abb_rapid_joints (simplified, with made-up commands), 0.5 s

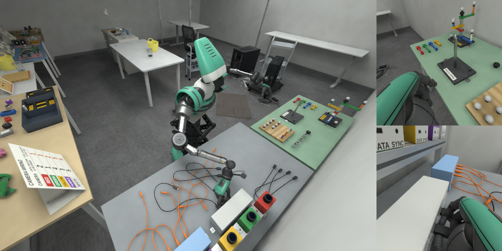R joints 53 59 -53 85 16 -90 137, 578 -527 823, 46 -24 -86, -27 -95 12, 9, tips 16 30 107, 17 63 110, 6 45 62, -10 43 56, -22 42 51. L joints 111 111 -94 130 54 -68 98, 442 470 992, 44 -21 -87, -44 -90 -1, 72, tips 15 12 123, 15 -106 124, 6 -43 75, -10 -40 66, -21 -39 60. Torso joints 212. Base. Camera 614 -952 1748, -44 59 -68, 79 61 2
T_ROB_R: MoveAbsJ [53.1,58.9,-52.6,84.6,16.4,-89.7,137.0], v10, fine, tool0;
T_ROB_R: g_MoveTo 8.9;
T_ROB_R: Set_thumb [15.7,30.4,106.6];
T_ROB_R: Set_index [17.5,63.4,109.6];
T_ROB_R: Set_middle [6.4,45.3,62.3];
T_ROB_R: Set_ring [-10.0,43.0,55.9];
T_ROB_R: Set_little [-21.7,41.5,51.4];
T_ROB_L: MoveAbsJ [110.6,111.1,-94.1,130.4,54.3,-68.5,98.2], v10, fine, tool0;
T_ROB_L: g_MoveTo 71.6;
T_ROB_L: Set_thumb [15.5,12.2,123.0];
T_ROB_L: Set_index [15.1,-105.7,123.7];
T_ROB_L: Set_middle [5.7,-43.1,74.9];
T_ROB_L: Set_ring [-9.9,-39.8,65.6];
T_ROB_L: Set_little [-21.3,-38.8,59.8];
Set_torso [212.3];
Set_base [0.0,0.0,0.0];

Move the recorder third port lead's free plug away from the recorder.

T_ROB_R: MoveAbsJ [52.2,65.4,-49.5,95.6,19.9,-96.0,136.4], v100, fine, tool0;
T_ROB_R: g_MoveTo 13.9;
T_ROB_R: Set_thumb [16.7,26.5,105.9];
T_ROB_R: Set_index [17.5,67.1,107.4];
T_ROB_R: Set_middle [6.4,43.0,70.7];
T_ROB_R: Set_ring [-9.9,40.9,64.1];
T_ROB_R: Set_little [-21.9,40.5,56.0];
T_ROB_L: g_MoveTo 71.3;
T_ROB_L: Set_thumb [15.4,12.3,123.0];
T_ROB_L: Set_index [14.8,-105.4,123.5];
T_ROB_L: Set_middle [5.8,-43.3,75.3];
T_ROB_L: Set_ring [-9.9,-39.8,66.4];
T_ROB_L: Set_little [-21.1,-38.7,60.3];
Set_base [-0.2,0.0,0.0];
